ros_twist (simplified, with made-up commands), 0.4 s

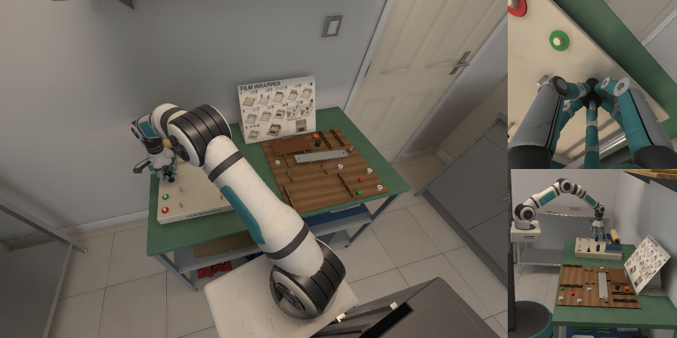R 683 226 98, 0 0 -100, 90 -44 0, 22, tips 0 -19 146, 18 -6 146, 11 16 146, -12 15 146, -18 -7 146. Base. Camera 12 153 818, 57 -29 -77, -45 -89 0

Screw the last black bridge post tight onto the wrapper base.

twist: {linear: {x: 0.002, y: -0.001, z: 0.000}, angular: {x: -0.02, y: 0.01, z: -0.92}}
gripper: {position: 0.008}
thumb: {thumb_x: 0.000, thumb_y: -0.010, thumb_z: 0.007}
index: {index_x: 0.009, index_y: -0.003, index_z: 0.009}
middle: {middle_x: 0.005, middle_y: 0.010, middle_z: 0.010}
ring: {ring_x: -0.004, ring_y: 0.006, ring_z: 0.008}
little: {little_x: -0.008, little_y: -0.004, little_z: 0.008}
cmd_vel: {linear: {x: 0.000, y: 0.000}, angular: {z: 0.000}}
